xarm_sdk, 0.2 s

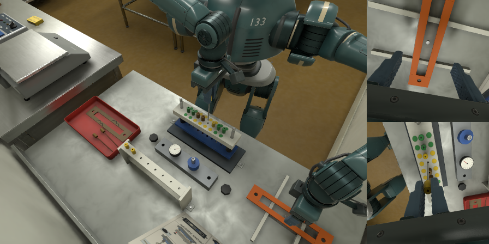R 346 15 267, 0 0 -100, 98 -19 0, 11. L 479 340 102, 1 -2 -100, 98 -19 1, 79. Base. Camera 741 172 730, -49 -32 -81, -47 88 -6
right.set_servo_cartesian([345.7, 14.8, 266.7, -179.8, 0.2, 79.3])
right.set_gripper_position(88)
left.set_servo_cartesian([479.3, 339.9, 101.5, 179.5, 0.8, 78.9])
left.set_gripper_position(609)
base.move(0.0, 0.0, 0.0)

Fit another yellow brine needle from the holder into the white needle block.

right.set_servo_cartesian([345.8, 14.9, 263.6, -179.6, 0.7, 79.3])
right.set_gripper_position(3)
left.set_servo_cartesian([479.5, 339.9, 101.5, 179.5, 0.8, 78.9])
base.move(-0.1, 0.2, 0.0)
